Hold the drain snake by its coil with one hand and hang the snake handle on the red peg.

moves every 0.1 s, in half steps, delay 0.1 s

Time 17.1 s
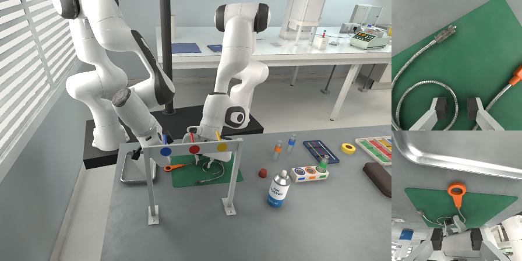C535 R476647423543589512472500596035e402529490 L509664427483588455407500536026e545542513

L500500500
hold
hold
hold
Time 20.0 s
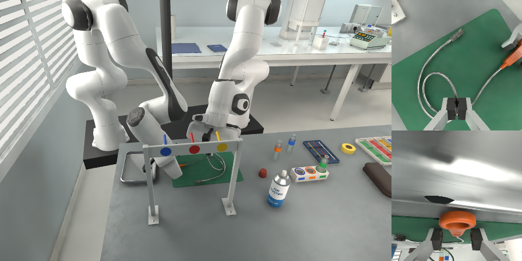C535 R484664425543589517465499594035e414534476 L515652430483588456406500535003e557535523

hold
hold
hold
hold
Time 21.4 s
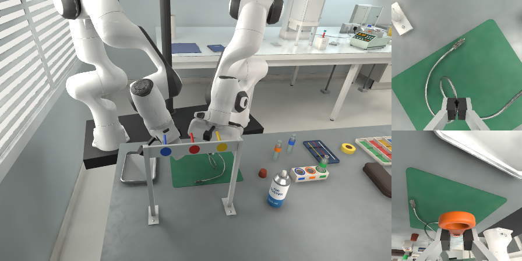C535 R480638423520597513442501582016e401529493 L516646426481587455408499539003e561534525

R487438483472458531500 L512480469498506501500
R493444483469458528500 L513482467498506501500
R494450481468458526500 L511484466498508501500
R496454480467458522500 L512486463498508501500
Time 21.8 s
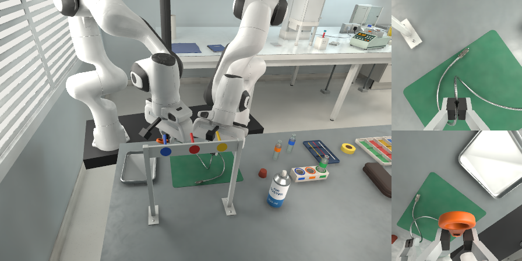C535 R477625419496600494420501560016e398528499 L518642419478587455410500544003e566535523

R498454480464458519500 L512490463499506502500
R500458479461458518500 L511492466499506502500
R504460478460458514500 L511494467498506501500
R506460477459458510500 L508496471498504501500
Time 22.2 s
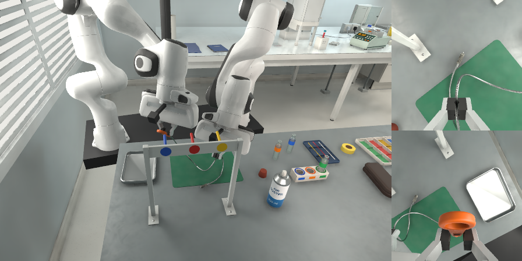C535 R477615414489593464405500530016e395529506 L521640412475586456413500549003e571537518

R508460477461458507500 L507498473498502501500
R515462473459460504500 L506502477498502501500
R520464469462462499500 L506502479498502501500
R526468469468466497500 L504504484
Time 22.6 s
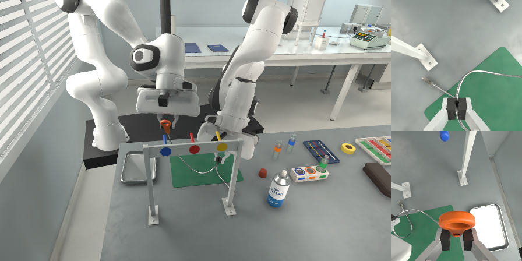C535 R479606408501577436400500499016e394529511 L522640406474586456414500551003e573539515

R529474471479478498500 L500502487
R526486476489488499500 L501504489
R514492485
R505498496498498499500 L500500500500502500500
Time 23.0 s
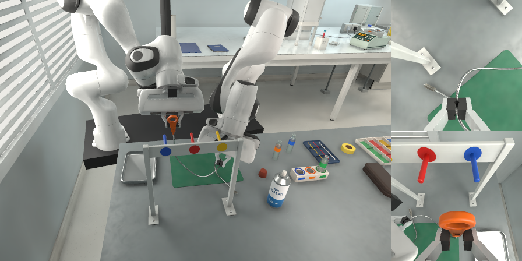C535 R485601402512568427401500484016e396529509 L523641403474585455414500551003e574541513

R500498500
L502500499
R500500500
hold
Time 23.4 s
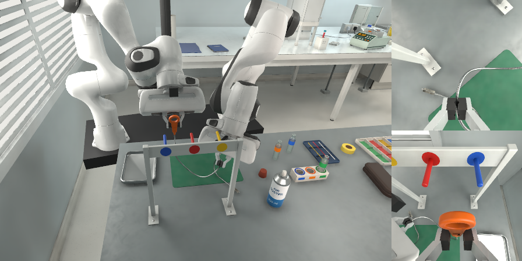C535 R485601402512567427401500484016e396529509 L523641403473586456414500552003e574541513

R502500499
R510504499 L499506498
R521508500 L501510496
R530512497 L502514493
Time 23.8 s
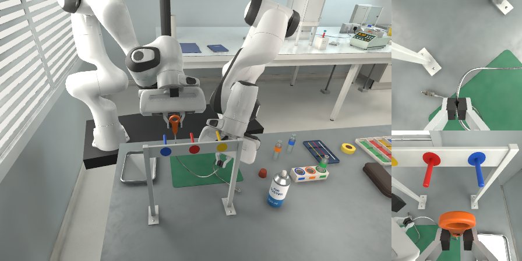C535 R487601402512567427401501484016e398529507 L523641403473586456414500552003e574541512

R536514494 L500516494
R539514484500500500500 L500518492
R535512477 L501520489
R524510470500500500500 L501522489e492512481
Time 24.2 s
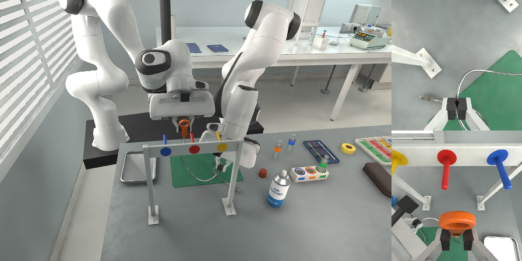C535 R494604400512567427401500484016e403529498 L523645401473586456414500552003e574544508

R515506466 L503524489e492512481
R507504469 L501522489
R506504471 L502522491
R504504472 L502520491
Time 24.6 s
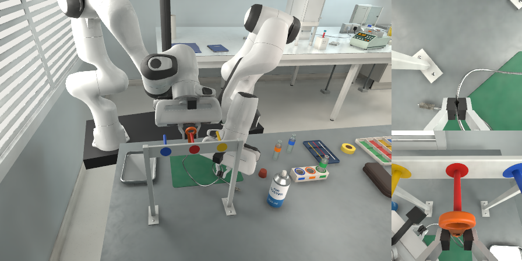C535 R498606393511567427401500484016e405529491 L524650399473586456414500552003e573546504

R503506474 L502518491
R504506478 L502516493
R503506482 L500510494
R502506487 L499510496
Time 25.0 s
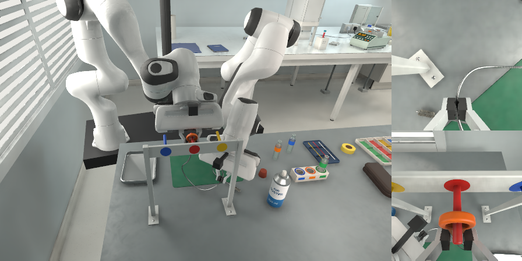C535 R498607387512567427401500484016e407530486 L524654397473586456414500552003e573549502

R499506490 L499508498
L501504498
hold
hold
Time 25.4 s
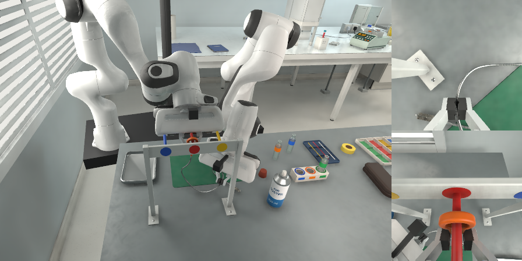C535 R498608386512567427401500484016e407530485 L524655396473586456414500552003e573549501

R500500500500500500538
hold
hold
hold
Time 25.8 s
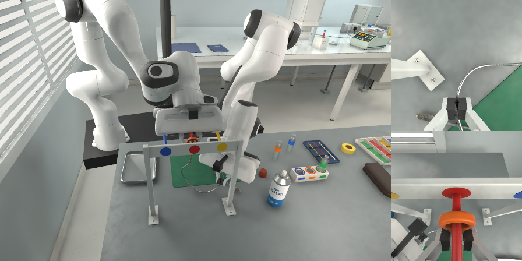C535 R498608386512567427401500484026e407530485 L524655396473586456414500552003e573549501

hold
hold
hold
R498498513
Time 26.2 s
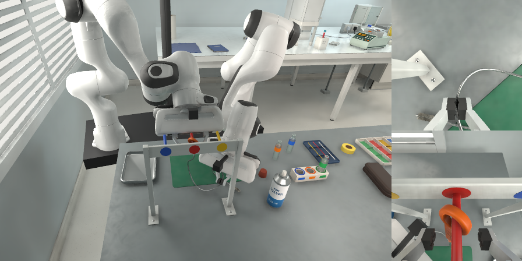C535 R498608386512567427401500484054e407530485 L524655396473586456414500552003e573549501

R493496531
R478488552502500501500
R461484566507500502500
R443480569511500501500 L498496501502496499500
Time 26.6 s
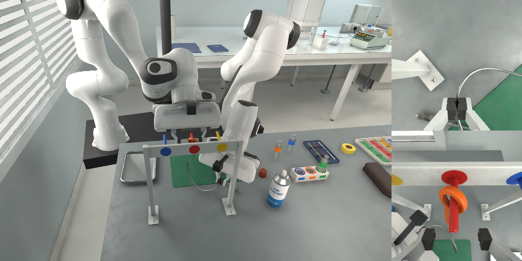C535 R496607392511568427401500484054e405529492 L524655396473586456414500552003e573549501

R427480563513500502500 L495492497500490500500
R413480553516500504500 L489484493500484500500
R409480544518502503500 L486480489500478500500
R410480533520502503500 L486476487500472500500
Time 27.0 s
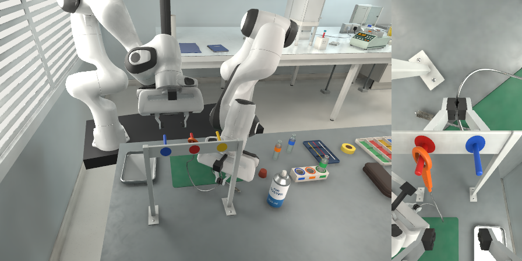C535 R478602407511575435401500484054e389530516 L523653395477586454410499543003e567547502

R413482524520502504500 L483474486499470498500
R430486517516500504500 L481474487499470498500
R449490511511500503500 L481476487499470498500
R471494507509502502500 L484476488499472498500
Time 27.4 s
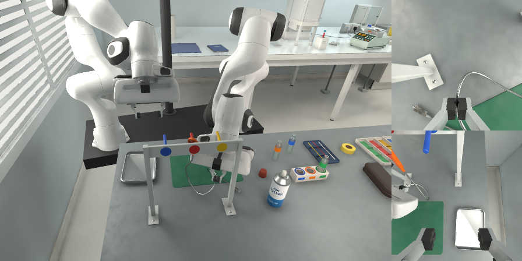C535 R462598412510582444401501484054e376534524 L519648393488586450402499522003e555545506

R488498501 L486480489500474500500
R498500499501500502500 L489486491500480500500
L492492494499486498540
L495496497499492498540
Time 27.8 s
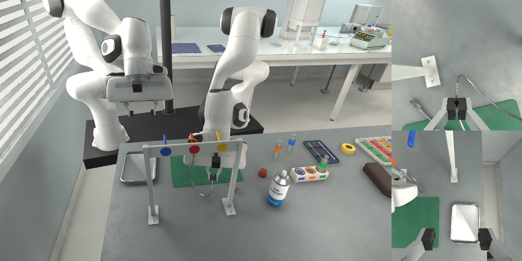C535 R459598413509584446401500484054e375535524 L516644390498586449400499504003e549545508

L500500500500498500540
L502502499500500500540
L500500500500500500540
L498500501500500500540
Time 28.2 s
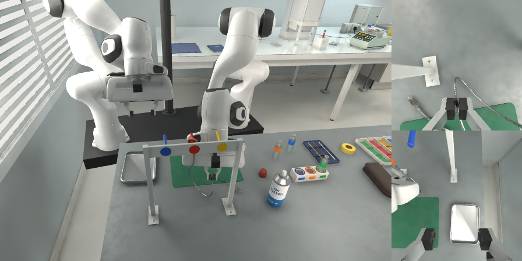C535 R459598413509584446401500484054e375535524 L516643390499586449400500501026e549545508

L502500499500500500540
L500500500500500500537
hold
L500500500
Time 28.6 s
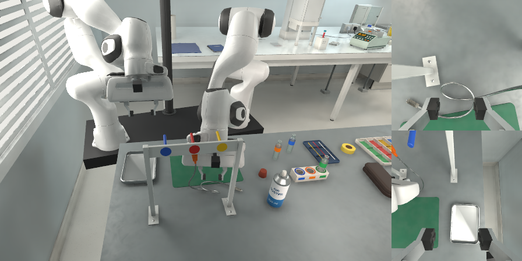C535 R459598412509584446401500484054e375535524 L515643390499586449400500501057e549545508

hold
hold
hold
hold
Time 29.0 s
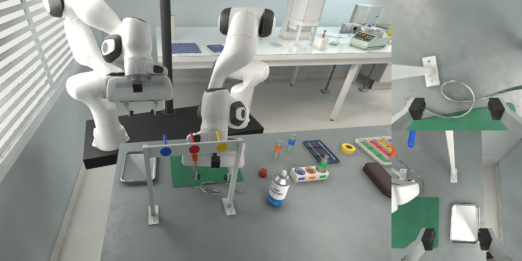C535 R459598412509584446401500484054e375535524 L516643390499586449400500501080e549545508

hold
L500486508
L501472518
L505456530
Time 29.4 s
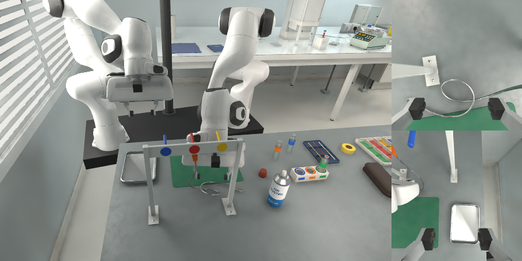C535 R459598412509584446401500484054e375535524 L516641391499586449400500501080e550543510

L507452539
L515446550
L519446557
L526450561
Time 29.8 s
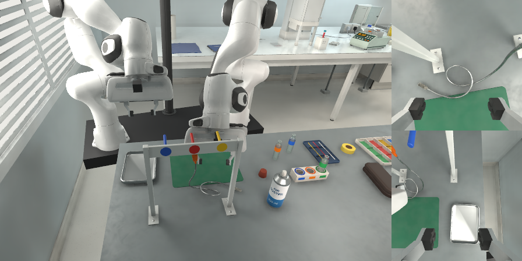C535 R459598412509584446401500484054e375535524 L518631401499586448400500501080e554535523

L528448560
L531442556
L528472552
L523488537
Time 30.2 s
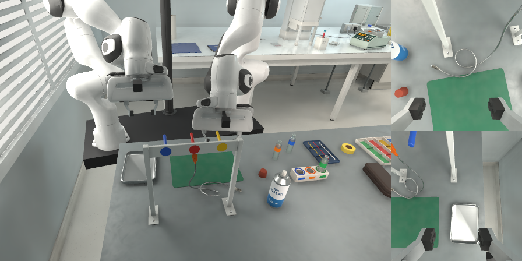C535 R459598413509584446401500484054e375535524 L524622412499586448400500501080e558531535

L516490527
L508494512
hold
L500500500
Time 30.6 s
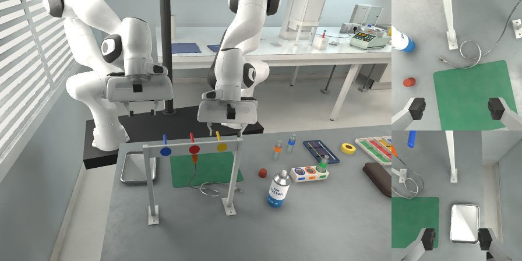C535 R459598413509584446401500484054e375535524 L527620419499586449400500501080e561529542

hold
hold
hold
hold
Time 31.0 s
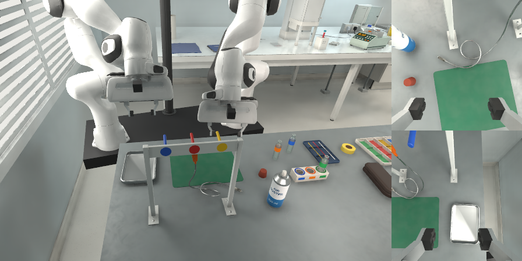C535 R459598413509584446401500484054e375535524 L527620419499586449400500501080e561529542

hold
hold
hold
